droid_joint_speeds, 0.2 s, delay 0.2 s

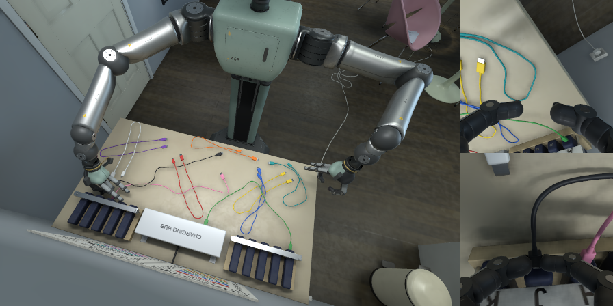R joints 85 45 -113 50 -42 12 12, 724 -479 42, 40 4 -92, -4 100 3, 7, tips 0 -13 129, 23 103 128, 0 11 131, -23 104 128. L joints 103 84 -109 110 -70 2 -13, 463 440 139, 20 -15 -97, 63 78 1, 25, tips 0 23 129, 23 -103 129, 0 -20 131, -23 -103 129. Torso joints 769. Base. Camera 855 92 966, -46 -8 -89, -26 96 5

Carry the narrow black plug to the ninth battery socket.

[-0.01, -0.03, 0.00, -0.04, -0.01, -0.01, 0.01, 1.00, 0.000, 0.000, 0.000, 0.000, 0.000, 0.000, 0.000, 0.000, 0.000, 0.000, 0.000, 0.000, 0.00, 0.00, 0.00, 0.00, 0.00, 0.00, 0.00, 0.80, 0.000, 0.000, 0.000, 0.000, 0.000, 0.000, 0.000, 0.000, 0.000, 0.000, 0.000, 0.000, 0.000, 0.000, 0.000, 0.00]
